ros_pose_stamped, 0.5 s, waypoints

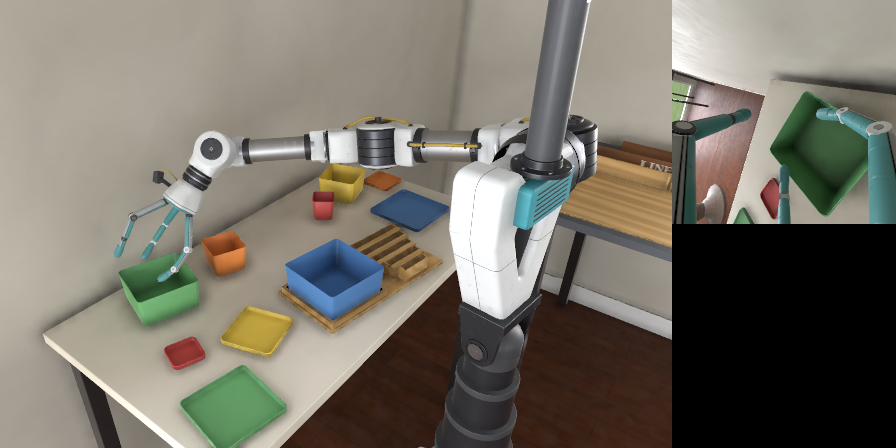R 664 360 126, 11 67 -73, -12 -72 -68, 103, tips 0 -58 200, 50 29 200, -50 29 200. Base. Camera -340 767 844, 60 -60 -53, -70 -71 1
pose: {position: {x: 0.6637, y: 0.3597, z: 0.1265}, orientation: {x: -0.928, y: 0.075, z: -0.030, w: 0.364}}
gripper: {position: 0.1030}
thumb: {thumb_x: 0.0000, thumb_y: -0.0579, thumb_z: 0.1997}
index: {index_x: 0.0503, index_y: 0.0291, index_z: 0.1997}
middle: {middle_x: -0.0498, middle_y: 0.0290, middle_z: 0.1998}
base: {forward: 0.0000, left: 0.0000, turn_left: 0.000}

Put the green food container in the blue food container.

pose: {position: {x: 0.6632, y: 0.3579, z: 0.0953}, orientation: {x: -0.926, y: 0.075, z: -0.029, w: 0.369}}
gripper: {position: 0.1035}
thumb: {thumb_x: 0.0000, thumb_y: -0.0586, thumb_z: 0.1996}
index: {index_x: 0.0505, index_y: 0.0293, index_z: 0.1997}
middle: {middle_x: -0.0501, middle_y: 0.0286, middle_z: 0.1997}
